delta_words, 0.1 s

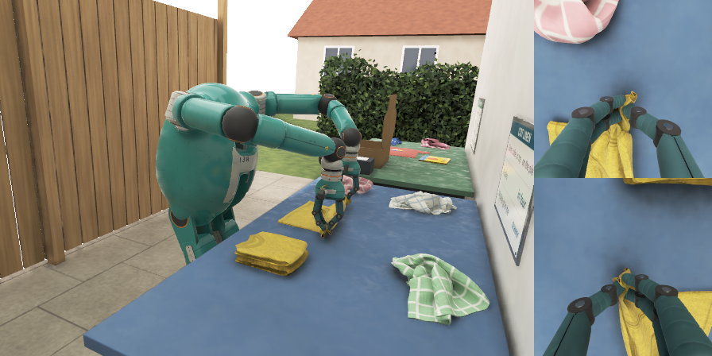R 203 420 1041, 0 100 0, -89 0 45, 0, tips 0 -6 146, 12 6 147, -12 6 147. L 330 426 1365, 2 100 1, 89 -1 -46, 0, tips 0 7 146, 12 -4 148, -12 -6 145. Base. Camera 1290, 1 26 97, 100 -4 0

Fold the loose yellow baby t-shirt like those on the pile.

R right 12 down 11 near 6 tipaway 0t500527483i500480489m500479489 L right 10 down 8 near 5 tipaway 0t500475485i500522488m500515493 B500500500
